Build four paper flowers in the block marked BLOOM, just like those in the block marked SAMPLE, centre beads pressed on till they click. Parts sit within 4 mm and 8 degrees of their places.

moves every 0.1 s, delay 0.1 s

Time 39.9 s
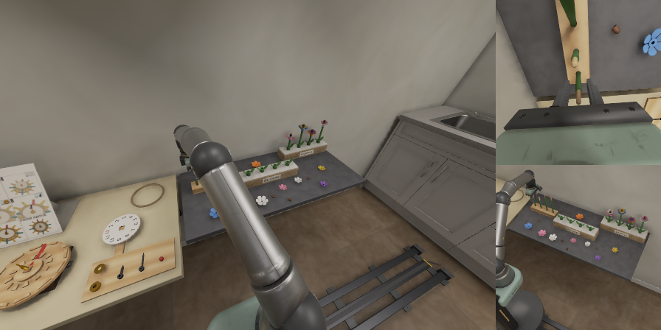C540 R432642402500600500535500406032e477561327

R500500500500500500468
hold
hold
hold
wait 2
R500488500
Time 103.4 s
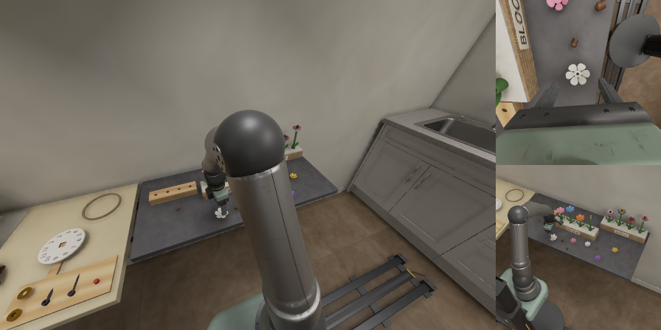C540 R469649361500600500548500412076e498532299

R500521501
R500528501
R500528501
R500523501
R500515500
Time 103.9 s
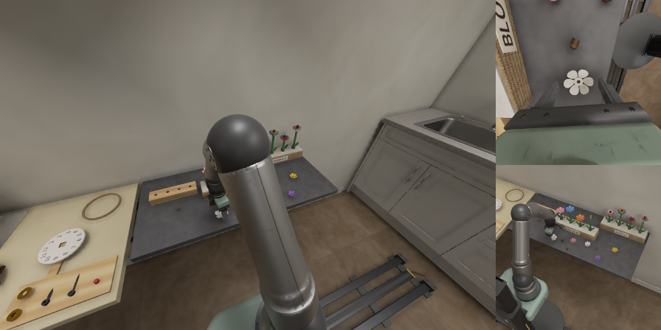C540 R468662361501600500548499412076e494536305

R500507499
hold
hold
R500499500500499501479
hold
R500500500500500500500
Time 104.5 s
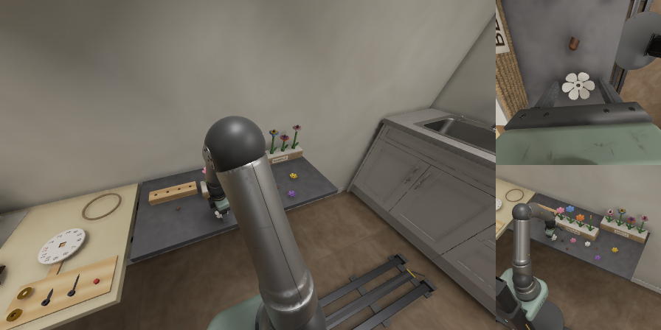C540 R468664361500600500549500413072e493537307

hold
hold
hold
R502488503
R505475507500499500500
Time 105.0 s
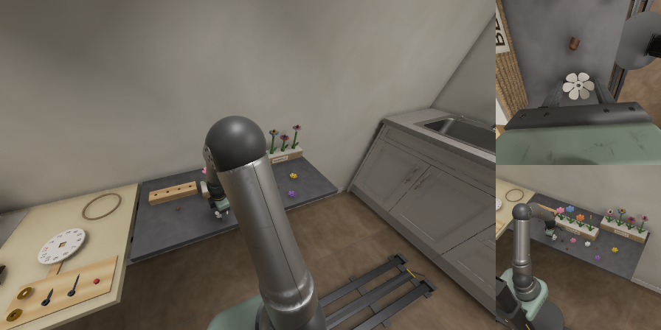C540 R469664361500600500549500413059e493537307

R511464514500497500500
R516458523500495500500
R521456530500494500500
R524456534500494500500
R525457536500493500500
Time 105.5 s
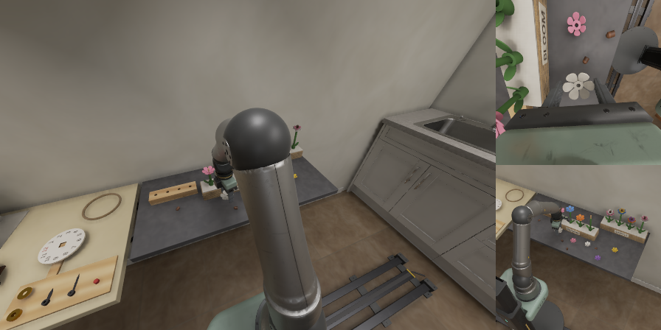C540 R477642373500600500556500417059e501533303

R526459536500492500500
R526461537500492500500
R527462538500492500500
R527463539500492500500
R528463540500492500500
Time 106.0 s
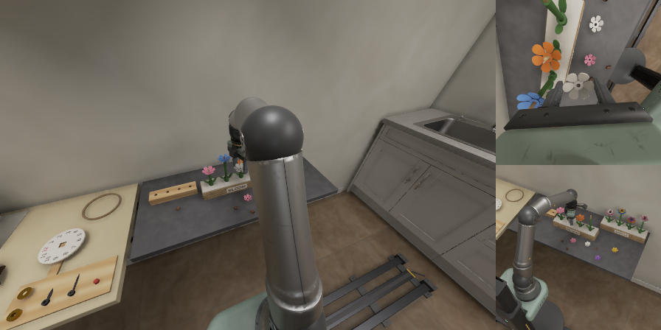C540 R492620394499600500568501426059e507534307

R529466541500493500500
R529469542500494500500
R527476539500495499500
R524484534501496500500
R517497524501497500500
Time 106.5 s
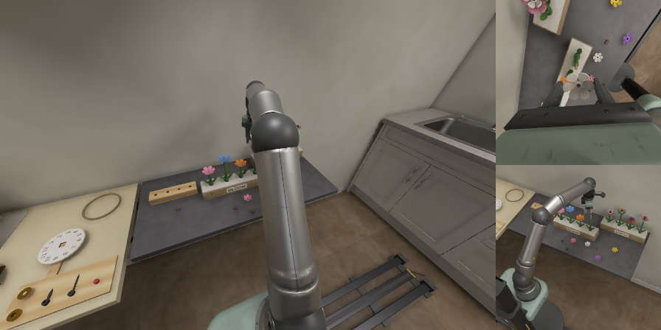C540 R507603415500600499576500435059e511543323

R509507514
R503507506
hold
hold
hold
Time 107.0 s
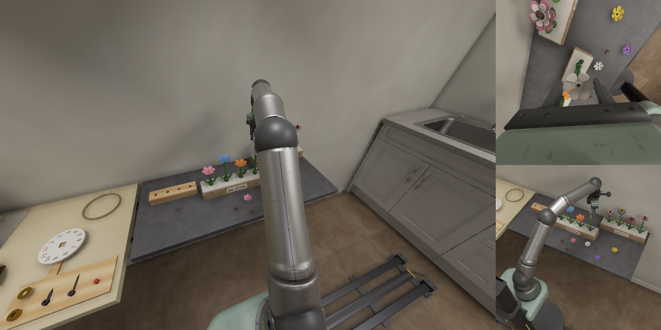C540 R511604421500600500577501436059e513548330

hold
R496506496
R493512492
R494513493
R497511496
R499510499
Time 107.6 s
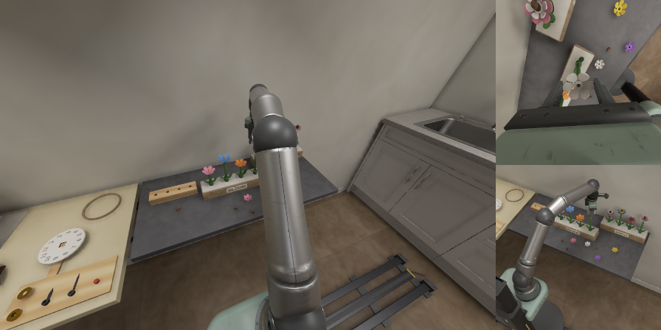C540 R509608418500600500577501436059e512546328

R499508500
R500505500
hold
hold
R500509500
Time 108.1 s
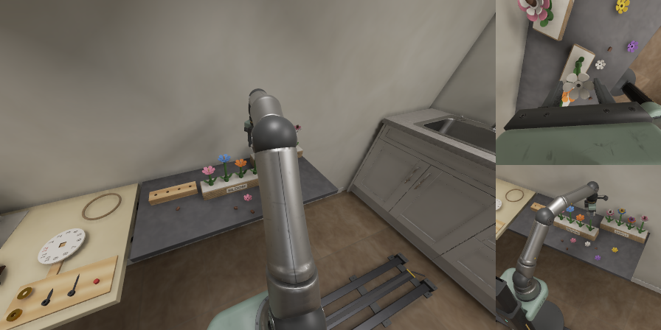C540 R508611418500600500577500436059e512546328

R500517500
R500517500
R500512500
R500506500
R499502500500500500513
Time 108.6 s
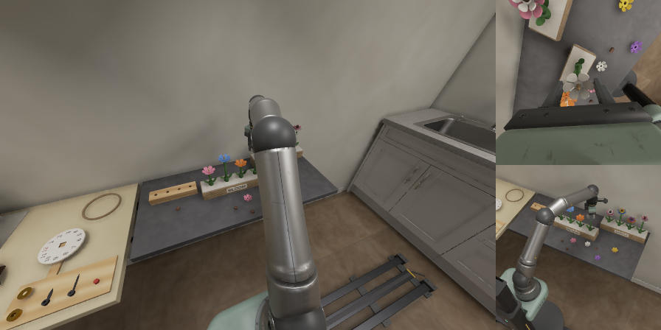C540 R509618418500600500577500436059e512546328

hold
hold
hold
hold
hold
R501489500
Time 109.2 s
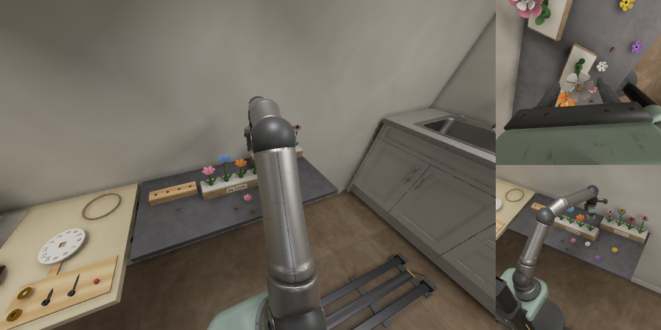C540 R508618418500600500577500436072e512546328

R503478498500501500500
R511477493500502500500
R522484488500503500497
R535494481500505500500
R544504474500507500497
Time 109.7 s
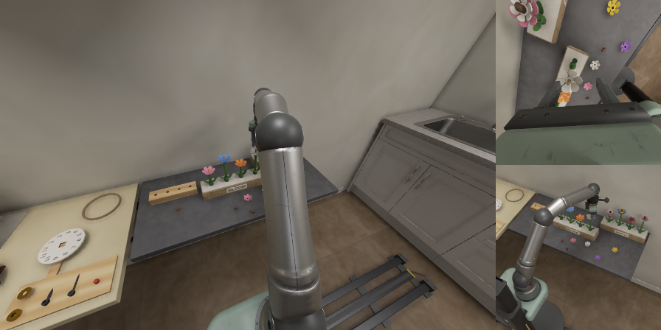C540 R515610414500600501575501434069e514543325

R548514472500508500500
R547521473499508500496
R545528475499509500500
R542533476500509500500
R538538478500509499500
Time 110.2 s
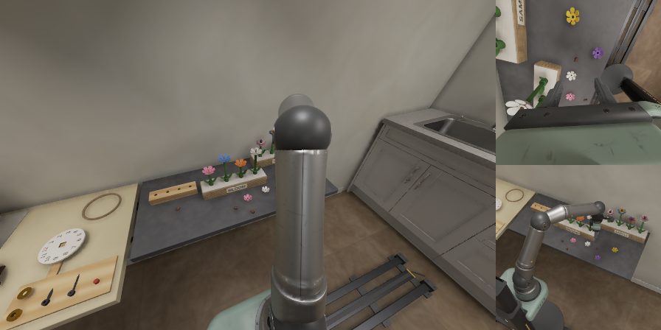C540 R541621399499600500563501422061e522536315

R533543481500508499500
R525546485500507500500
R518545489500506500500
R510536494499504499500
R503525498500502500500
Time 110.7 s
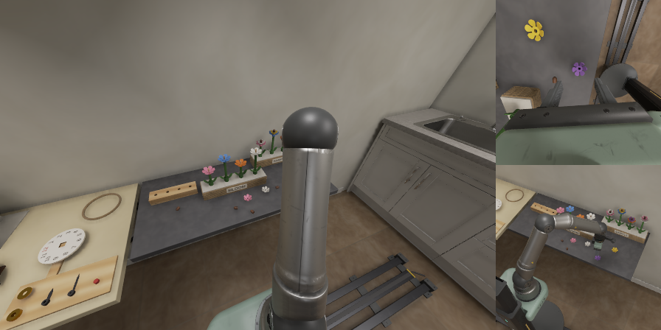C540 R555644391500600500552500415061e526538318

R500513499500501500500
hold
R500500501
hold
hold
hold
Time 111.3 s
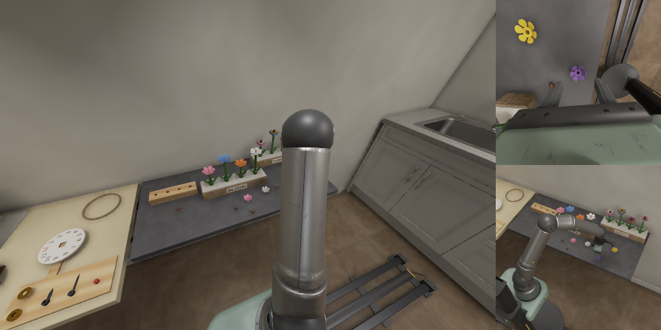C540 R555649390500600500551500414061e527540321

R500510500
R501521501
R501528501500499500500
R500528500
R500522500
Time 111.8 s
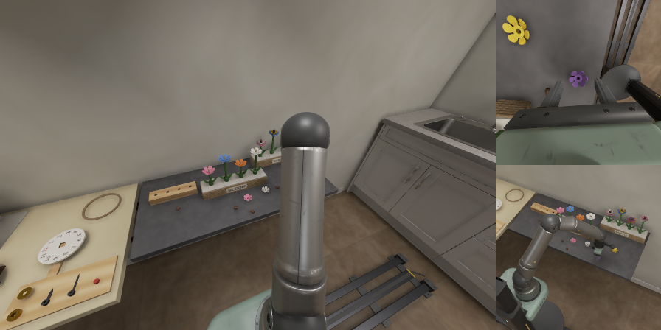C540 R556658391500600500552500414061e527543325

R500515500
R500507500
hold
hold
R500500500500500500476
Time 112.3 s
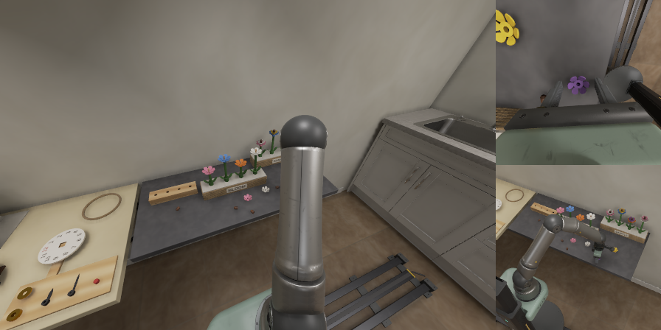C540 R556664391500600500552500414061e528546329

hold
hold
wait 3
R497491497
R493481492500499500500
R483470486500497500500
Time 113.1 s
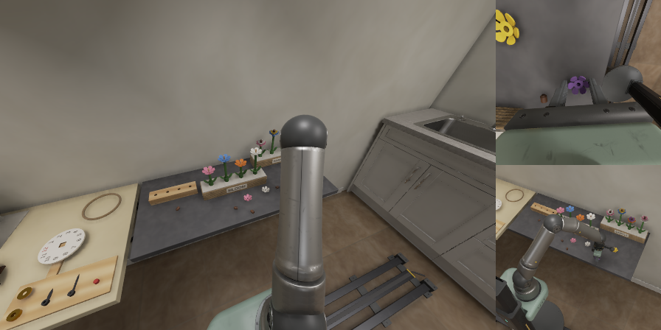C540 R555663390500600500552500414041e528545327

R472463482500496500500
R461458486500494500500
R454458494500493500500
R450460504499492500500
R449461513499491500500
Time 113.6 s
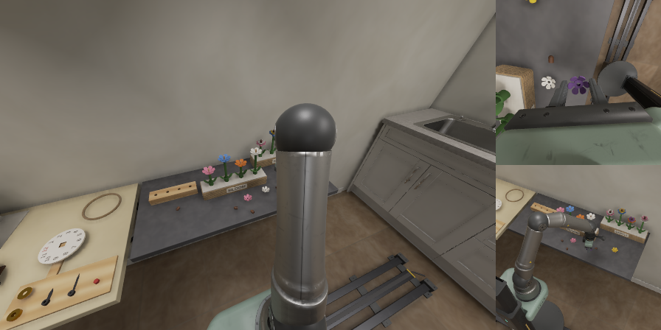C540 R538642384500600501559500420041e521533310

R449465521499491500500
R449468526500492501500
R450472531500492501500
R451475534500492500500
R455480536500493500500
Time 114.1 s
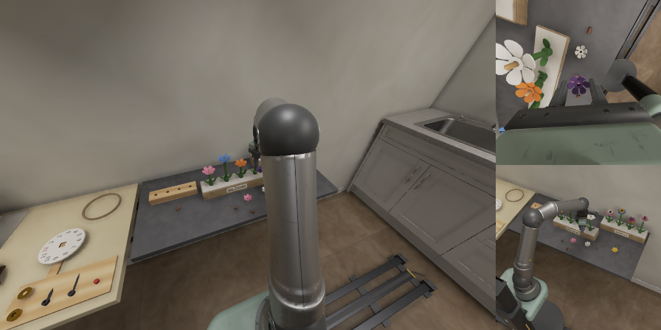C540 R510623396500600500572500430041e513534311

R461484534501495501500
R471491527501497501500
R481497518500498500500
R492501510
hold
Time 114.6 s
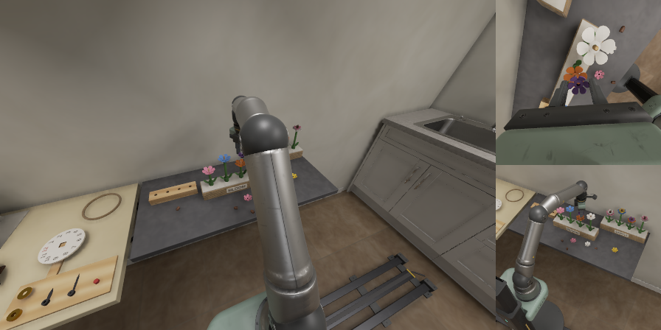C540 R491616411500600500578500437041e506544323

hold
R500500500
hold
hold
R498506498
R497512496501501500500
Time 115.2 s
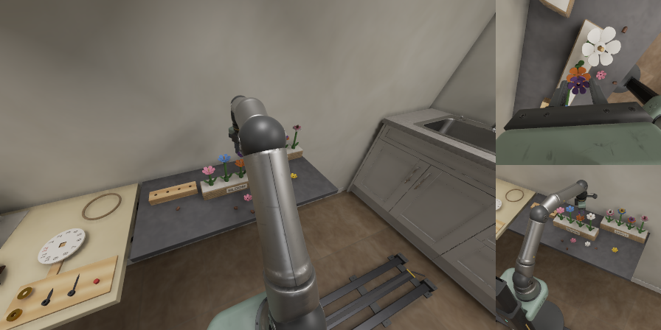C540 R491616412500600500578500437041e505544324

R497513497
R499510499
R500509500
R500508499
hold
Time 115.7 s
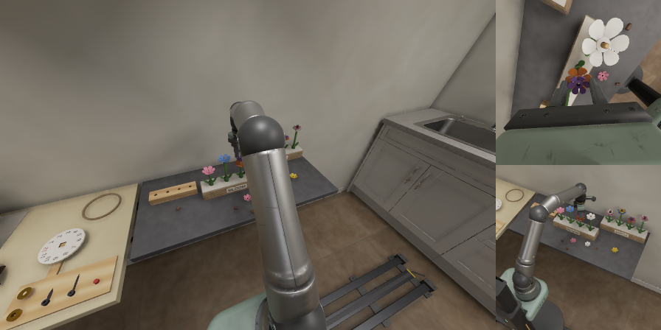C540 R490622411500600500577500436041e505544324

hold
hold
R500504501
R500508501
R500509500
